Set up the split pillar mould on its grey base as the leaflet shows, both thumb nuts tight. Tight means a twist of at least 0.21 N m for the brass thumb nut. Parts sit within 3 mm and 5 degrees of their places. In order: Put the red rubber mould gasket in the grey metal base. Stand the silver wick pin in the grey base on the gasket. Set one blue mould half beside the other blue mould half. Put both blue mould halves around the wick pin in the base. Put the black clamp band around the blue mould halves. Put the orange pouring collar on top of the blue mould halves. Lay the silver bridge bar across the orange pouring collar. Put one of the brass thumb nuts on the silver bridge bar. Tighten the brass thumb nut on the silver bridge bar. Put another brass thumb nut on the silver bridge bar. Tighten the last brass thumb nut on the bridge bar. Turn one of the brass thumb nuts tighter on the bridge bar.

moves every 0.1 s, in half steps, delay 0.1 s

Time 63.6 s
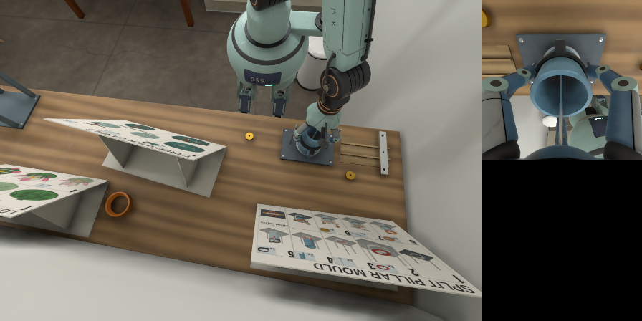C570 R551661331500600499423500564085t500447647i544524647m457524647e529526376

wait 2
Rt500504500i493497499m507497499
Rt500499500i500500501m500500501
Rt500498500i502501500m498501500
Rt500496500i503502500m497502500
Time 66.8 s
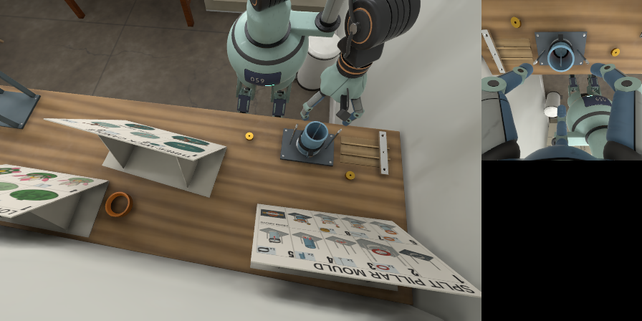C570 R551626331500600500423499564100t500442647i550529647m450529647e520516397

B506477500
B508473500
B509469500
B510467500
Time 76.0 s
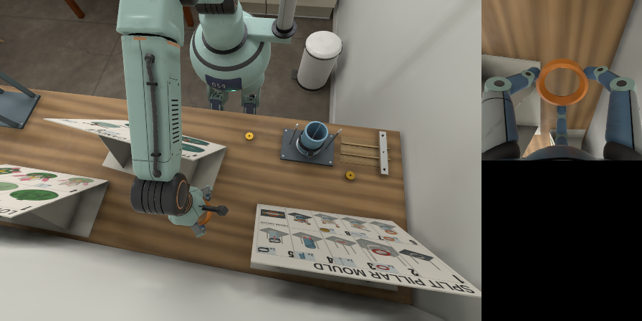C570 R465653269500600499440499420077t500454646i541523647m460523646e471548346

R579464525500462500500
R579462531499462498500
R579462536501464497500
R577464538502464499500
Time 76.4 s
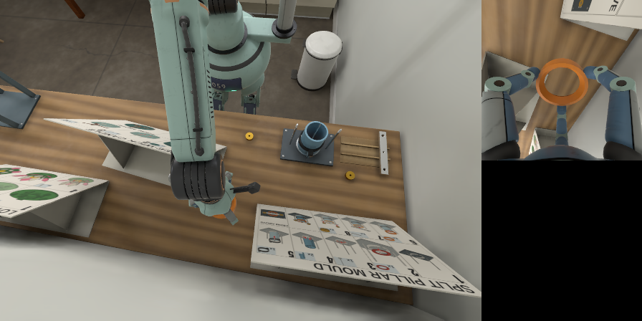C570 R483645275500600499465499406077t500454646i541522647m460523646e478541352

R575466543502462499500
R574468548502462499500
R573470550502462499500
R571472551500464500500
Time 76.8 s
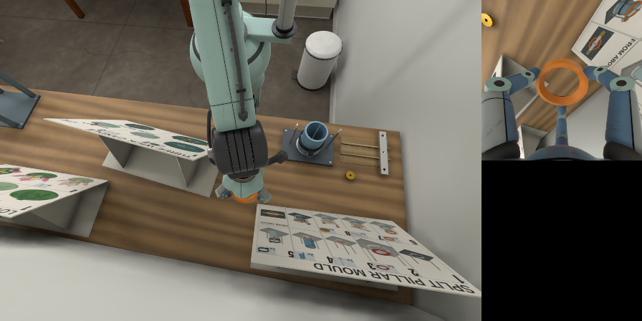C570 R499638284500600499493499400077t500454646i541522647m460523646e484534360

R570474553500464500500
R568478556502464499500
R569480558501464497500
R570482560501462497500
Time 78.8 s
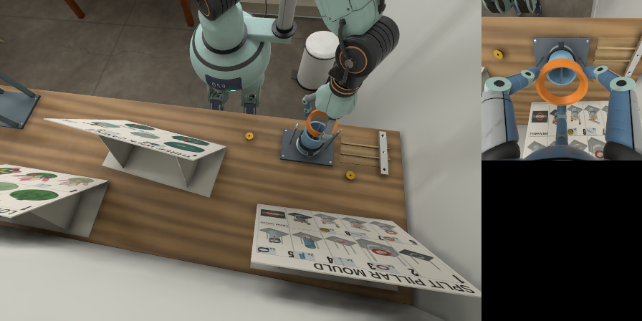C570 R551638328500600500578500437077t500454646i541522647m460523646e501525379

R497530499
R497536499501500502500
R499534498
R500530500
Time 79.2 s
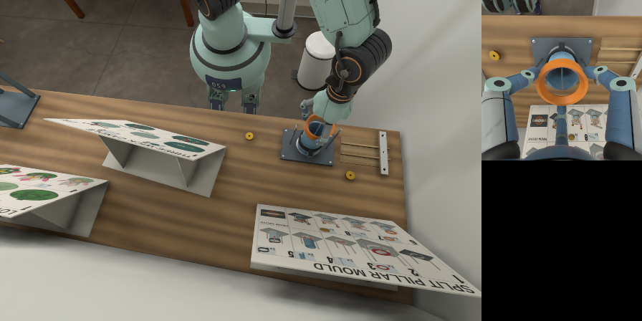C570 R551644328500600500578501437077t500454646i541522647m460523646e503526377

R500520500
R498516501
R500514500
R502510499
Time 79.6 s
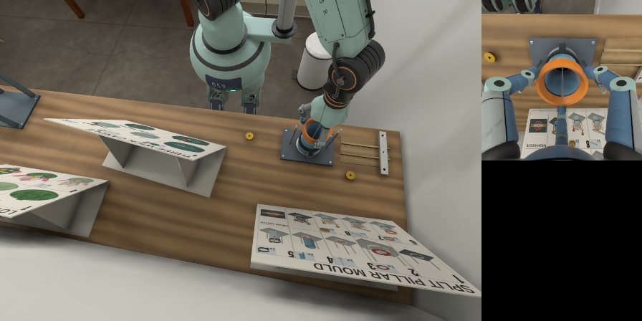C570 R551648328499600500578501437077t500454646i541522647m460523646e505528374

hold
hold
R500500500
Rt500511498m512492498
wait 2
Rt500507499i492495499m507495499
Rt500501500i499499500m501499500
Rt500498500i502501500m499501500
Rt500496500i503502500m497502500
Rt500492500i506504500m493504500
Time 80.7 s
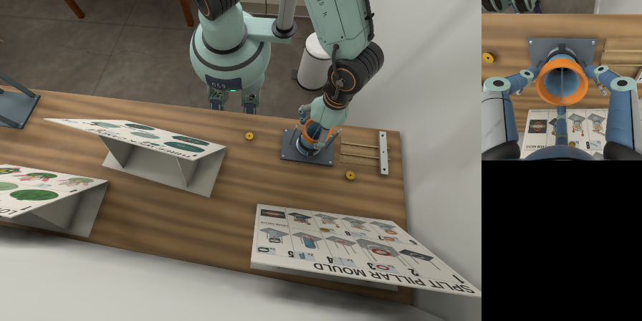C570 R551649328500600500578500437080t500452646i543523647m459524646e505529374

Rt500487500i511507500m488507500
Rt500490500i508506500m491506500
Rt500495500m495503500
hold
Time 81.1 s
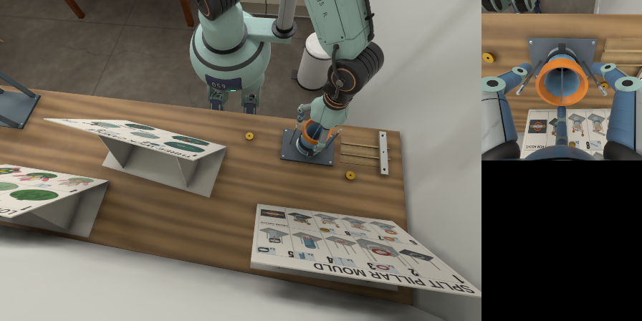C570 R551649328500600500578500437103t500440646i552529647m449530646e505529374

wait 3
R500482500t500513500i492495500m509495500
R500462500t500515500i490494500m511494500
R500434500i490494500m511494500
R509420501499498498500t500505500i490494500m510494500
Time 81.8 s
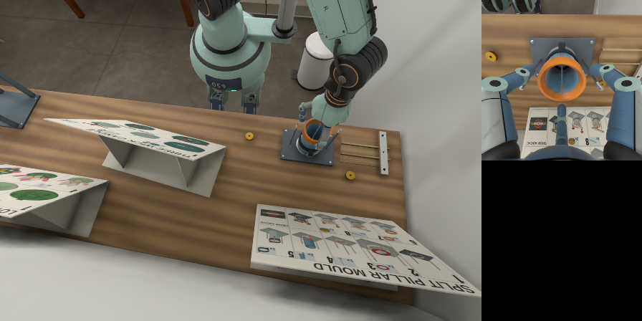C570 R551645328500600500578500437089t500450647i547527647m454526647e504527376

R544442505499490498500t500503500i490495500m509495500
R582478507500482500500t500504500i496498500m504497500
R604510504501478502500t500505500i496498500m504498500
R608526501500476500500t500505500m502499500
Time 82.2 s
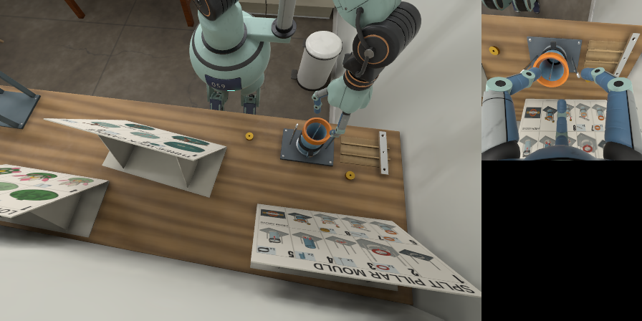C570 R560633329500600500582499443069t500456647i536521647m464521647e505526379

R605534500500476500500t500503499i495497499m505497499
R604538496499478498500t500501500i499499500m501500500
R601544488499476498500t500501500
R598550483499476498500i501500500
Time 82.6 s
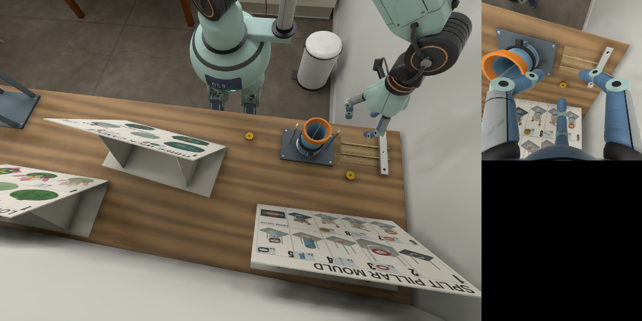C570 R583640329499600500591500458061t500461646i533519646m468519646e521536374

R594558478499476498500m499500500
R588562474499476498500
R579566470499478498500
R566566470499482498500
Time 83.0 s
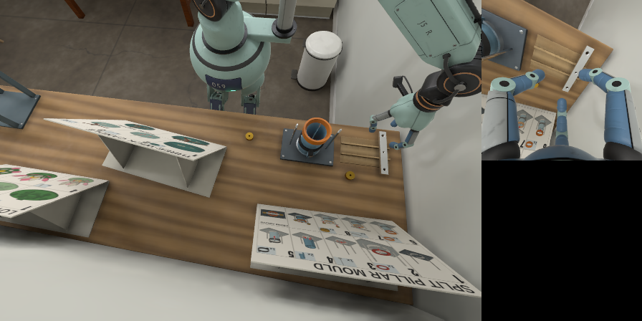C570 R603651325499600500597501475062t500461646i534519646m467519646e537554368

R542560480499488498500
R518546490
R505524496
hold
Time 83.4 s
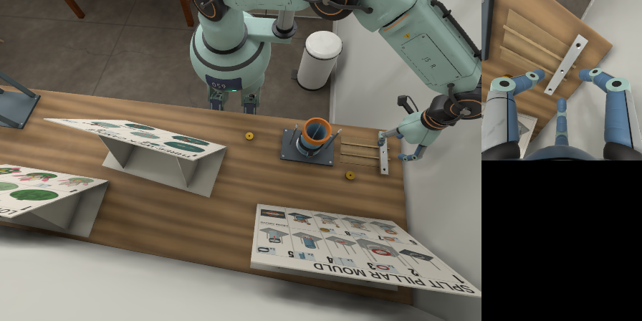C570 R613663321499600501599501484062t500461646i534519646m466519646e545570365

hold
hold
hold
R500514500500498500500
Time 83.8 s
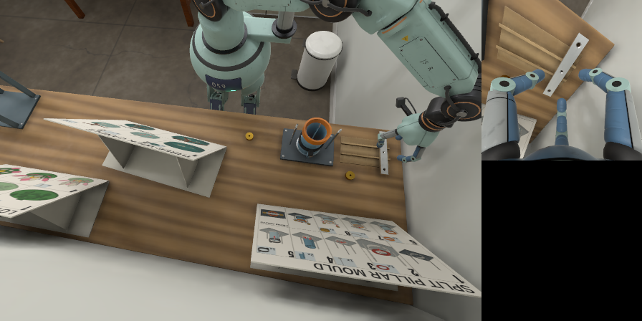C570 R613664321500600500599500484062t500461646i534519646m466519646e545571365

R500530500
R500546500
R500550500
R500544500
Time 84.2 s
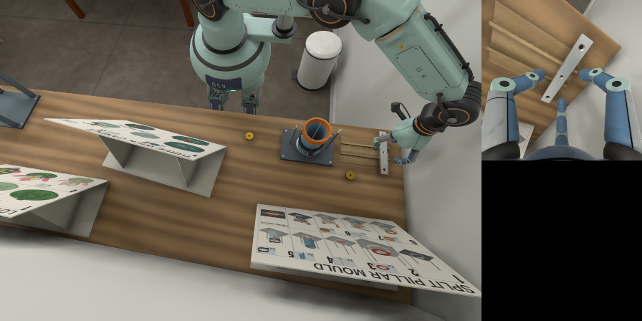C570 R613672321500600500599500485062t500461646i534519646m466519646e546574364

R500530500
R500516500
hold
hold
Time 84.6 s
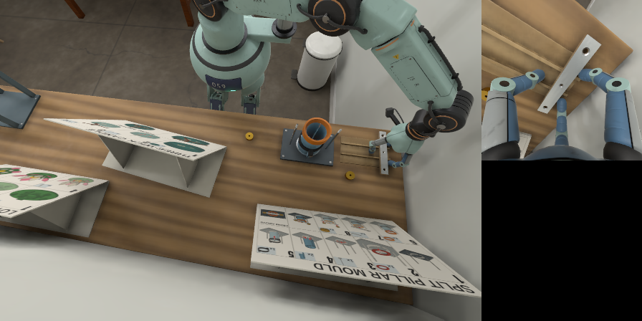C570 R613677321500600500599500485062t500461646i534519646m466519646e547578364

Rt500509500
Rt500510503
Rt500510503
Rt500512501
Rt500516498
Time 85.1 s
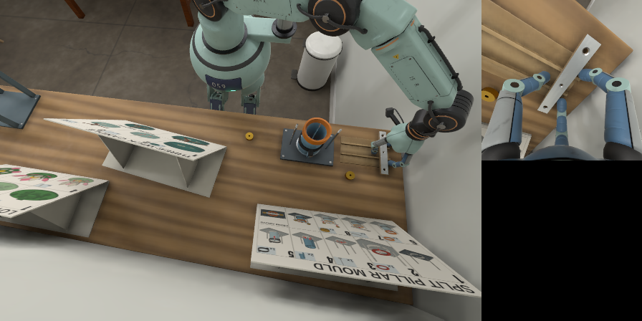C570 R613677321500600500599500485055t500471649i534519646m466519646e547578364

hold
hold
Rt500506498
Rt500507497
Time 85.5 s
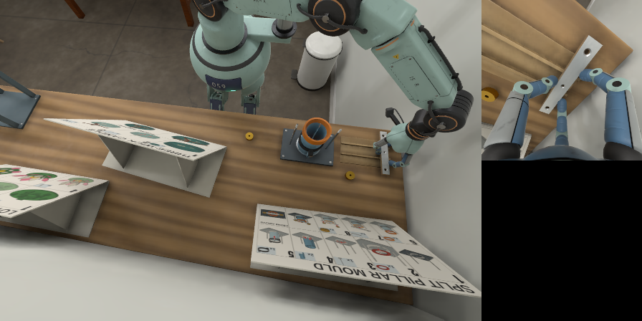C570 R613677321500600500599500485047t500484647i534520646m466520646e547578364

Rt500509496
Rt500509496
hold
R500496500
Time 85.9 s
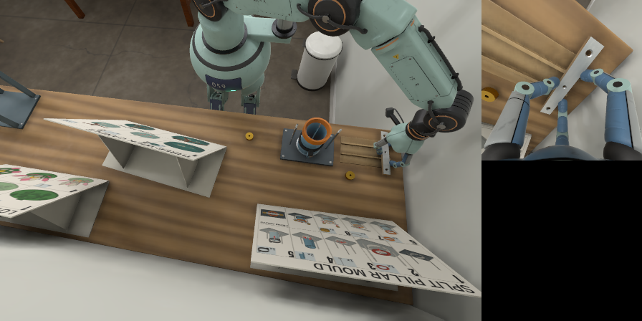C570 R613677321500600500599500485046t500488646i534522646m466522646e547578364

R498482501t500505498
R496466501500496500500
R482452504500484500500
R468444504500472500500
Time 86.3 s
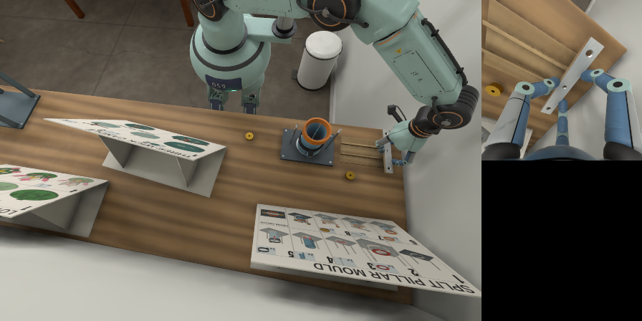C570 R612672321500600500599500488046t500488646i534522646m466522647e546575364

R458444505500466500500
R454448506500464500500
R454452508500464500500
R456452508501462502500
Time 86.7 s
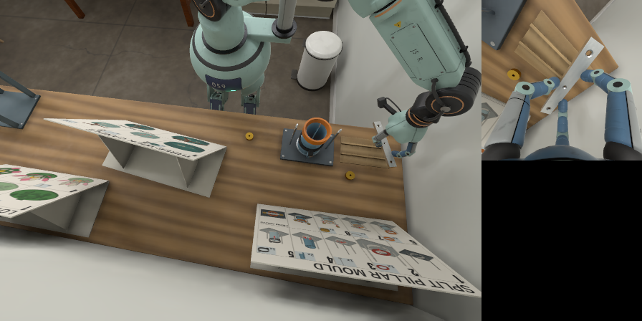C570 R603661322501600499599499513046t500488646i534522646m466522647e539560366

R456452508501462502500
R456452508501462502500
R454450506501462502500
R454452506501464502500
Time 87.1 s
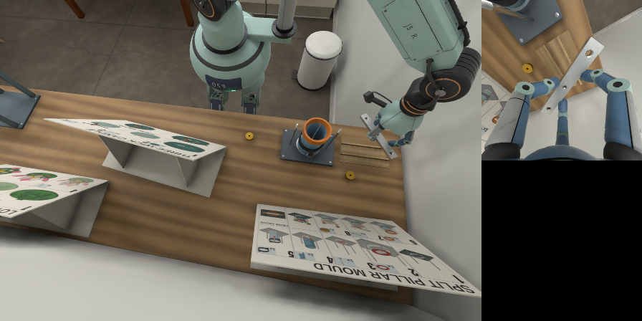C570 R594650324501600499591500541046t500488646i534522646m466522647e531549368

R452454507502464499500
R452454507502462499500
R452456507501462502500
R450458508501462502500
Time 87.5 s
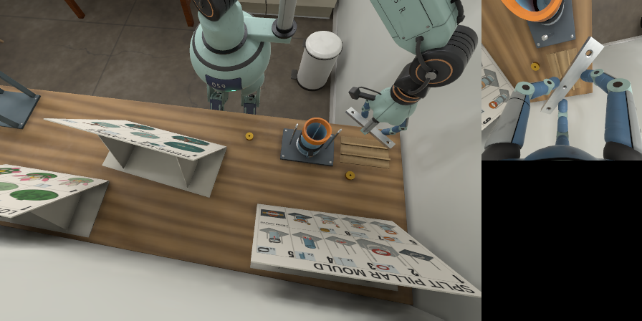C570 R583640325501600500576499565046t500488646i534522646m466522647e522539372

R446462507501462502500
R444464508501462502500
R443468506500464500500
R441474504500464500500
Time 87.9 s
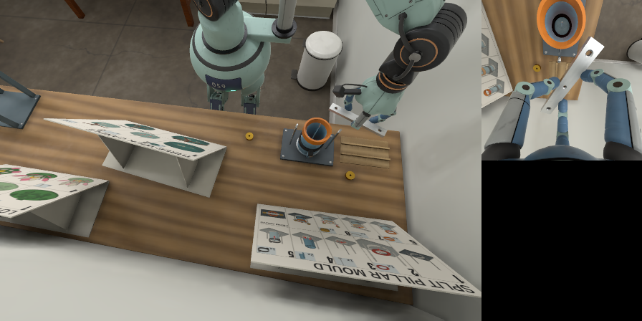C570 R571632327501600500554500584046t500488646i534522646m466522647e512531376

R438482503501462502500
R435490502501462502500
R437502499501464502500
R443514499501468502500
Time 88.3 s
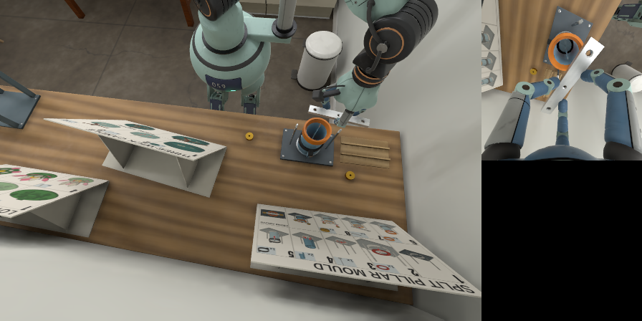C570 R558629327501600500529500596046t500488646i534522646m466522647e503525380

R464528499500480500500
R485532500500492500500
R496522499
R500508500
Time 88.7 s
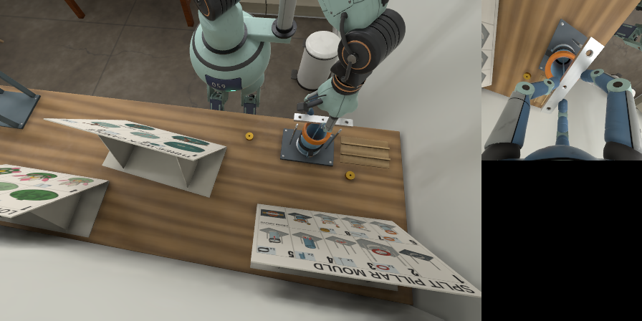C570 R551634327501600500516500599046t500488646i534522646m466522647e500524380

hold
hold
hold
R502506499506500500500
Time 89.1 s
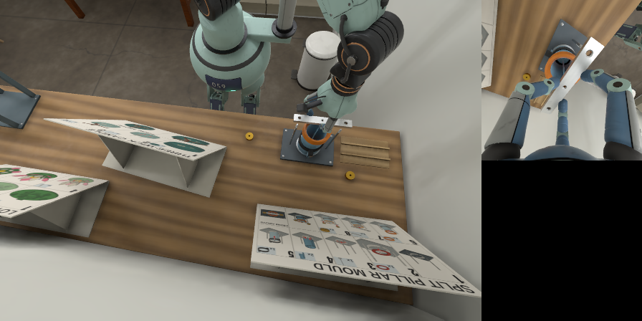C570 R551635327500600500516500599046t500488646i534522646m466522647e500524379

R502510499510500499500
R501514497508500499500
R500514500
R500514500502500499500
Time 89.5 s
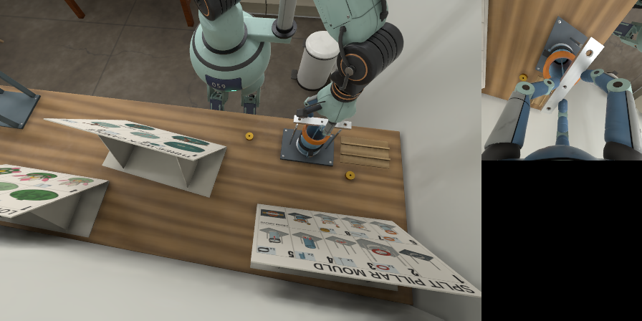C570 R551637327501600506517494598046t500488646i534522646m466522647e502526377

R500514500
R500518500
R498520501
R500516500
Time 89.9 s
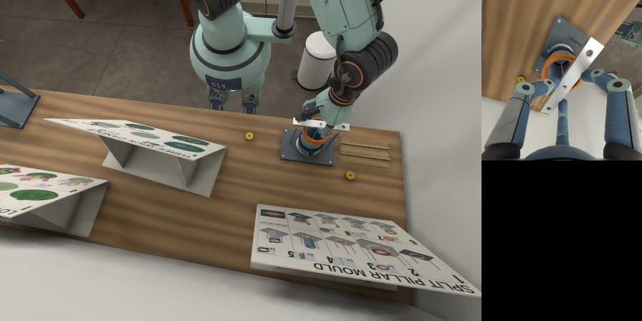C570 R551641327501600506517494598046t500488646i534522646m466522647e503527375

R500514500
R500514500
R500514500
R500508500
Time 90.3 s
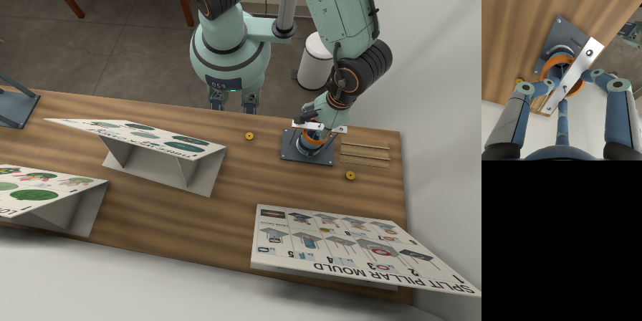C570 R551644327501600506517494598046t500488646i534522646m466522647e504528374

R500502500
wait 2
Rt500490499i514508500m486508500
Rt500492497i516509500m484509500
Rt500492497i516509500m484509500
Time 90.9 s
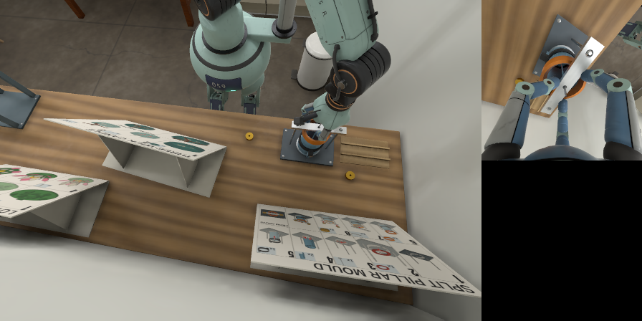C570 R551645327501600506517494598050t500487646i536523647m465523647e504528374

Rt500493500i508504499m492504499
Rt500496503i500499500m499499500
Rt500499503i497497500m502497500
Ri497497500m503497500
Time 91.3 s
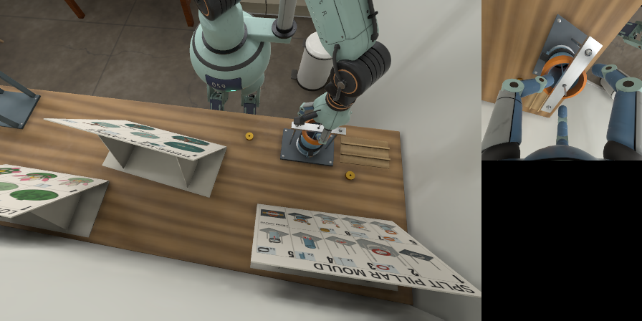C570 R551645327501600506517494598078t500476645i550531646m450531646e504528374

hold
Rm501498500
Ri499499500
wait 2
R500490500
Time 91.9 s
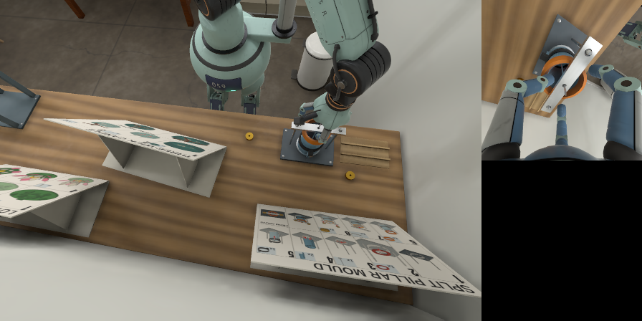C570 R551645327501600506517494598072t500477647i547528646m452527647e504528374

R500478500
R500472500
R500474500
R500484500
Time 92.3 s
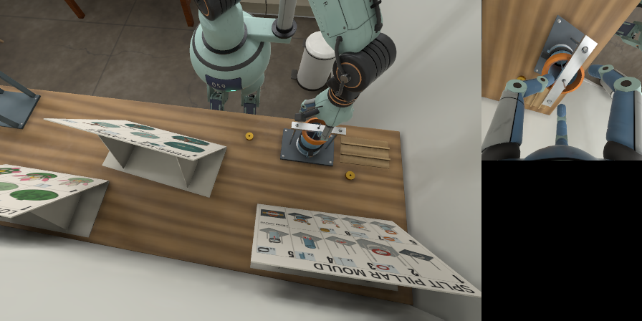C570 R551640327501600506517494598072t500477647i547527647m452527647e503527375

hold
hold
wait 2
R497484503496500501500t500493500i490494500m511494500
R492468507492500502500
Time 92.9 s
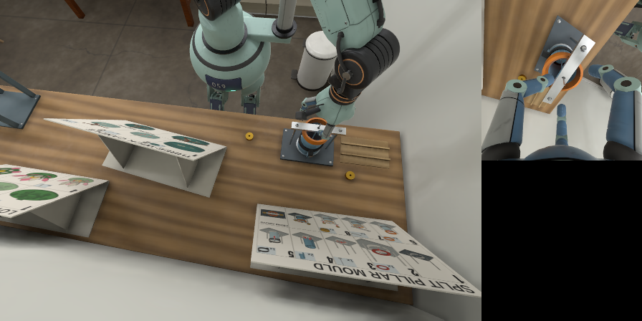C570 R551639327501600506517494598072t500477647i547527647m452527647e502527376

R467464521492500502500t500494500i490494500m510494500
R440468534494500500500i490494500m511494500
R417480542i490494500m511494500
R407496543i493496500m507496500
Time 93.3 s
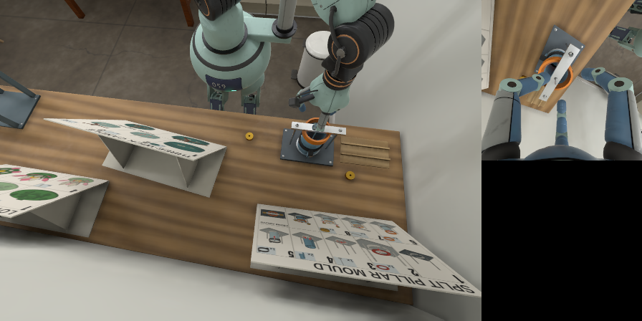C570 R544632331500600501517499599059t500470647i536521647m464520647e495521384

R406520534501500502500t500506498i493496498m507496498
R410538527t500499500i496498500m503498500
R415556517t500504499i494496498m507496498
R422568506t500508497i488493496m513493496
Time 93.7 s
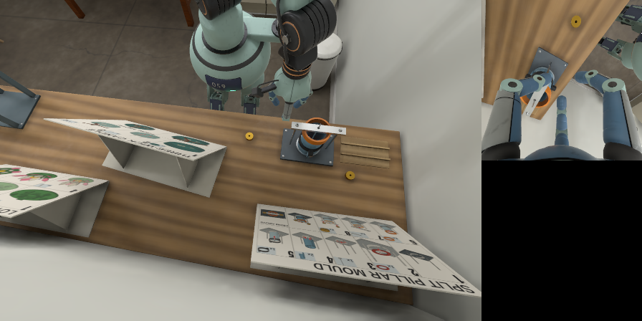C570 R524635339500600500517500599043t500473646i527516646m473515646e485516392

R429574500t500498501i500500501m500500501
R432580499
R437578499
R446572501
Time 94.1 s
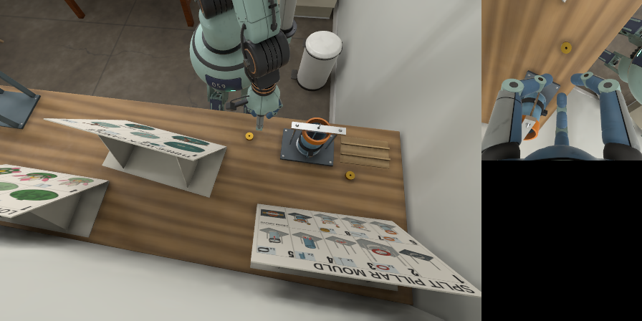C570 R508651339500600501517499599037t500473646i523514646m477513646e484519385

R466558500t500499500
R485542500
R496522499
hold
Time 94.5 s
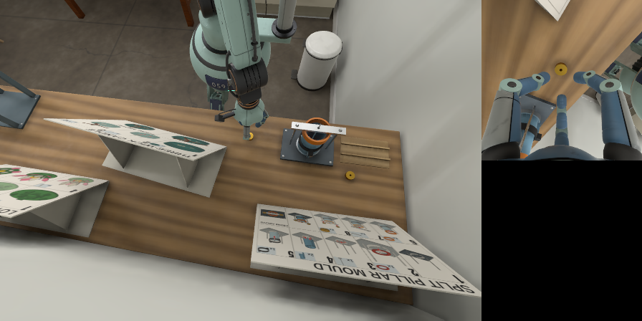C570 R500664339500600501517499599043t500470647i526515647m475515647e485524375

hold
hold
hold
R502516499
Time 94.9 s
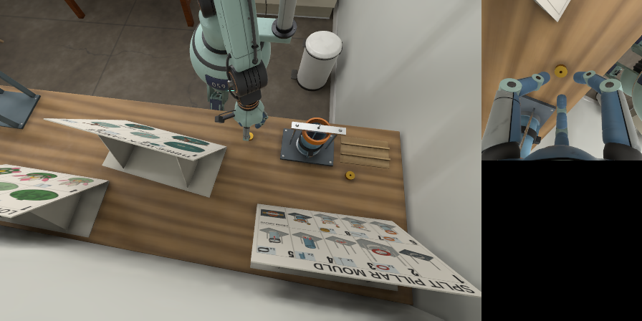C570 R500665339500600500517500599044t500470647i526515647m475515647e485524374

R501532497
R501546497
R501554497
R499546498
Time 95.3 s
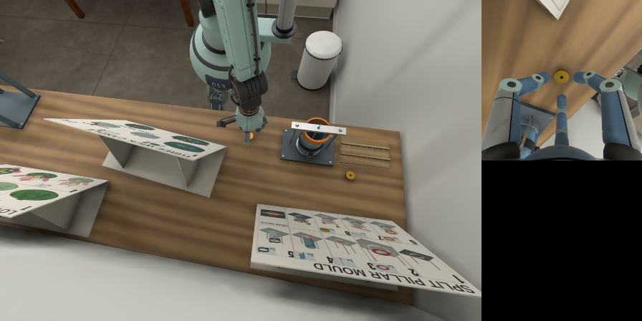C570 R500673339500600500517500599044t500470647i526515647m475515647e487528368

R500532500
R501516502
hold
R500500500
